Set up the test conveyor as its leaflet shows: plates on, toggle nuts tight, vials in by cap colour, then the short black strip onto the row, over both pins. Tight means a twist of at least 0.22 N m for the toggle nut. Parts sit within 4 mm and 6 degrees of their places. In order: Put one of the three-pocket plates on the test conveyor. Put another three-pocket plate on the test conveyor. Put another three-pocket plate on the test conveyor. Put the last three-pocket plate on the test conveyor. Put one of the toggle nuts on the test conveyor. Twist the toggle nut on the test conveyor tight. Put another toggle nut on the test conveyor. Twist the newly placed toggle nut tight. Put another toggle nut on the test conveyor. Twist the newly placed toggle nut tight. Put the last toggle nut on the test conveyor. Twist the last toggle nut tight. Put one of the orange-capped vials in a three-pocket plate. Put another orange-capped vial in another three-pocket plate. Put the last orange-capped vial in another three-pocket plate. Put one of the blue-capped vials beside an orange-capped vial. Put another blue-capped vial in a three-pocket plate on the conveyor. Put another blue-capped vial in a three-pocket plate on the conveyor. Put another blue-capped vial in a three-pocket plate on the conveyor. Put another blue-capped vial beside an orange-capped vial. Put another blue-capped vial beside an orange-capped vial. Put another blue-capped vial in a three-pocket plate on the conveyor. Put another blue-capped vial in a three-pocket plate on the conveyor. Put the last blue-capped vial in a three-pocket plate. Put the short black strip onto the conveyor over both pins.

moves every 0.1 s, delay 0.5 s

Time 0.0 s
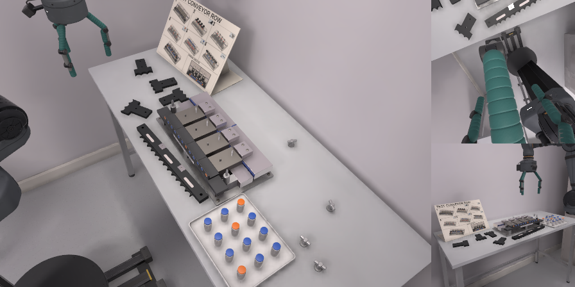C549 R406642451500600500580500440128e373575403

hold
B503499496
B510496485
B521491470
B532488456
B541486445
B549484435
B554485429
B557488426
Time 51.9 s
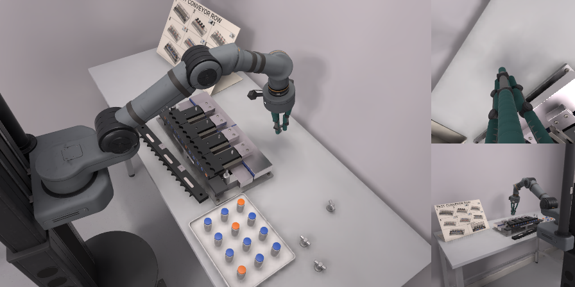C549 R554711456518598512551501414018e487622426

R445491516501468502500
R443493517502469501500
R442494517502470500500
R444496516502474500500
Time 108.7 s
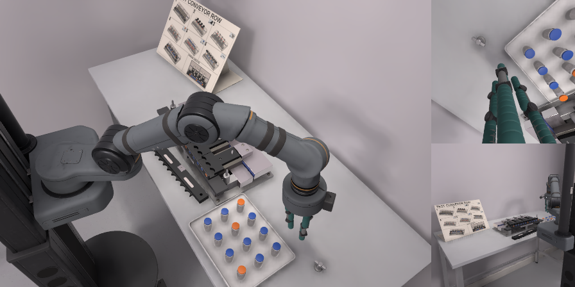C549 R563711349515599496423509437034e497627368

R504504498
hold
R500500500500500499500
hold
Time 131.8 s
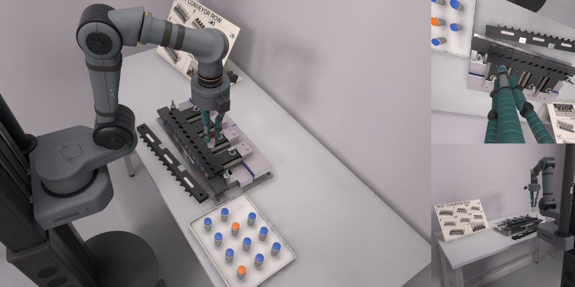C549 R494680420501600499400501498021e436595411

R465517549
R468520544
R473521538
R481522528
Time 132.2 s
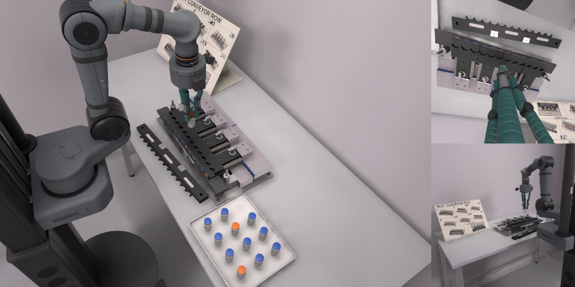C549 R479683442500600499400500498021e427594419

R487520518
R494513508
hold
hold
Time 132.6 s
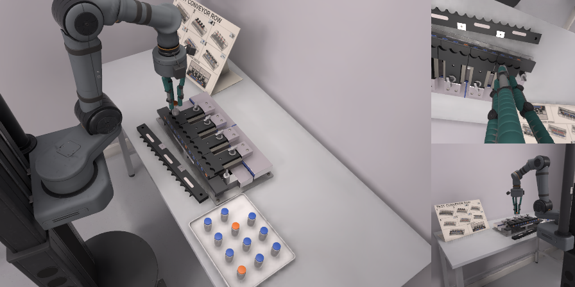C549 R464691462500600499400500498021e423595429

hold
R500500500
hold
R500502500
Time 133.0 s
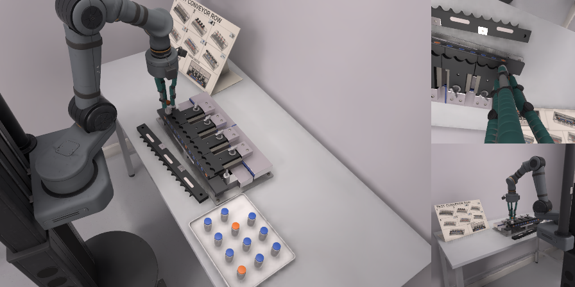C549 R460697469500600499400500498021e424596432

R501506499
R501509499
R501510500
R500510500
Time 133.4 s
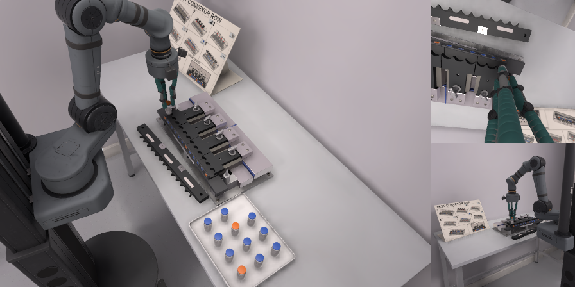C549 R460697469500600500400500498021e424596432

R500510500
R500508500
hold
hold
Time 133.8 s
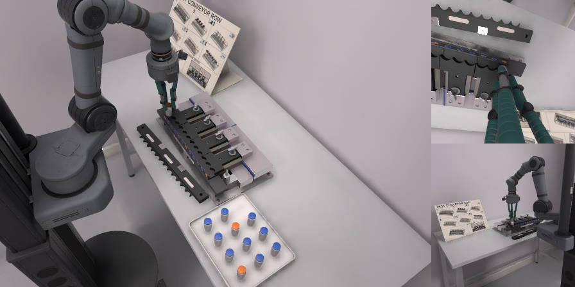C549 R460701469500600500400500498021e425596434

R500502500500500500510
R500502500500500500509
R500502500
hold
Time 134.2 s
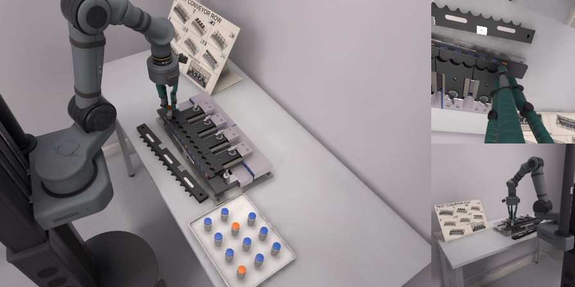C549 R460703469500600500400500498021e426596435

hold
hold
R504488493
R509478484500500500506
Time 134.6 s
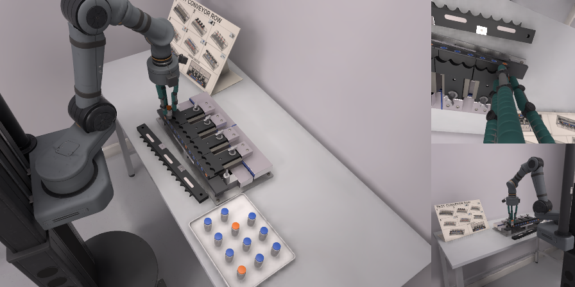C549 R460704469500600500400500498030e426597435

R517480468
R525490454
R529497446
R529499446
R528501446
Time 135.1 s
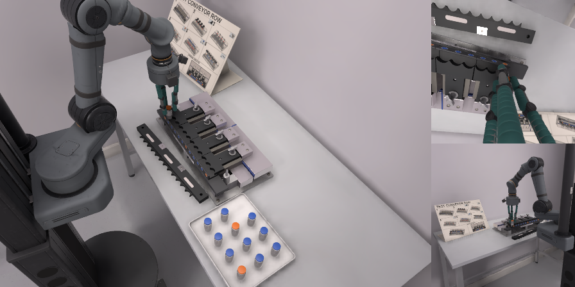C549 R461700467501600500400501498030e424596431

R529503446
R529504446
R529504446
R529505445
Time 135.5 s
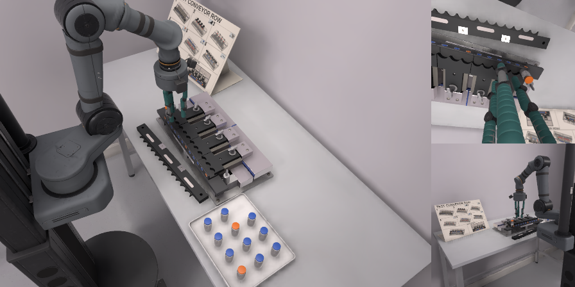C549 R471697447500600501400500498036e427595420

R529506446
R529507447
R528508447
R528509446
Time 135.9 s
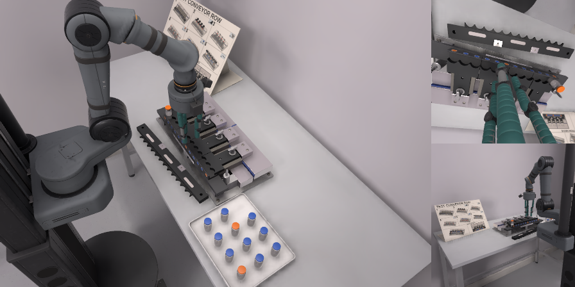C549 R484698424500600501400500498036e435595412

R529510446
R529511447
R527513449
R525514453
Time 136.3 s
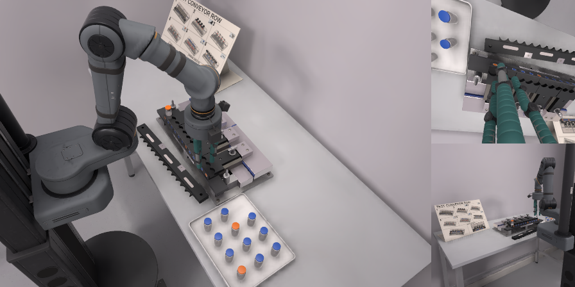C549 R496700401500600500400500498036e449596402

R522515460499499499500
R517516470
R511516481
R505510491
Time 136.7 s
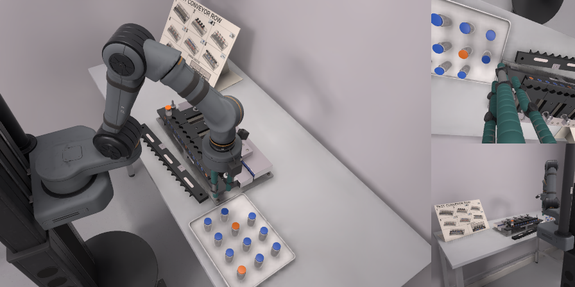C549 R508705378499600500400499498036e463600389

hold
R500500501
hold
hold
